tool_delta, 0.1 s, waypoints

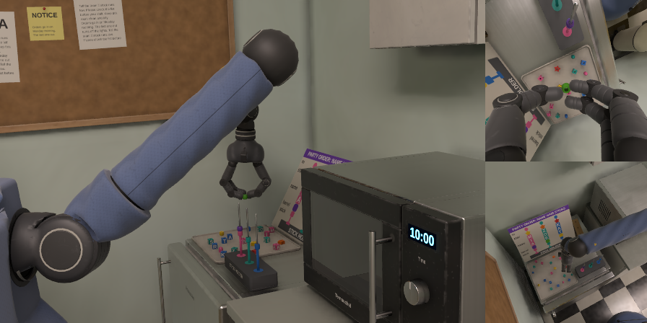R -12 416 1667, -5 100 4, -99 -6 13, 5, tips 0 -16 159, 15 14 160, -15 9 159. Base. Camera 597, -1 18 98, 100 5 0

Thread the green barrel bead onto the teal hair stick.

R594488457500502500497t500501499i500497499m500501500 B500500500
